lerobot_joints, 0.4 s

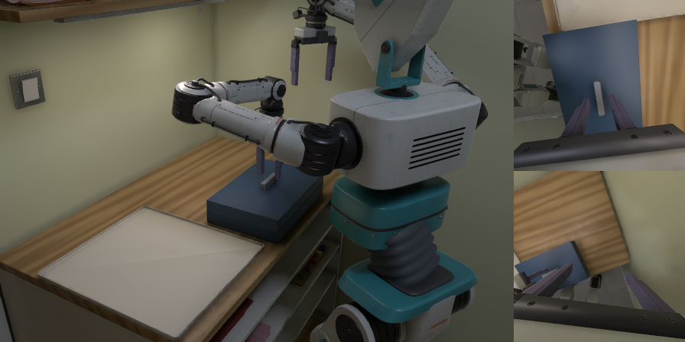R joints 120 13 -94 51 -68 110 -139, 540 -120 1146, 0 0 -100, 0 -100 0, 128. L joints 104 37 -99 114 100 -85 16, 398 128 921, 0 0 -100, 86 51 0, 46. Torso joints 321. Base. Camera -666 833 1523, 77 -48 -42, -52 -85 2
{"right_j1.pos": 119.8, "right_j2.pos": 12.7, "right_j3.pos": -94.3, "right_j4.pos": 51.1, "right_j5.pos": -68.1, "right_j6.pos": 109.8, "right_j7.pos": -138.8, "right_grip.pos": 100, "left_j1.pos": 103.8, "left_j2.pos": 37.0, "left_j3.pos": -99.4, "left_j4.pos": 113.5, "left_j5.pos": 99.8, "left_j6.pos": -84.8, "left_j7.pos": 16.1, "left_grip.pos": 36, "t1.pos": 320.7, "forward.pos": 0.0, "left.pos": 0.0, "turn_left.pos": 0.0}

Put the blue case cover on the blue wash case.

{"right_j1.pos": 119.8, "right_j2.pos": 12.7, "right_j3.pos": -94.3, "right_j4.pos": 51.1, "right_j5.pos": -68.1, "right_j6.pos": 109.8, "right_j7.pos": -138.8, "right_grip.pos": 100, "left_j1.pos": 111.1, "left_j2.pos": 36.1, "left_j3.pos": -92.0, "left_j4.pos": 114.9, "left_j5.pos": 110.0, "left_j6.pos": -92.4, "left_j7.pos": 20.0, "left_grip.pos": 36, "t1.pos": 320.9, "forward.pos": 0.0, "left.pos": 0.0, "turn_left.pos": 0.0}
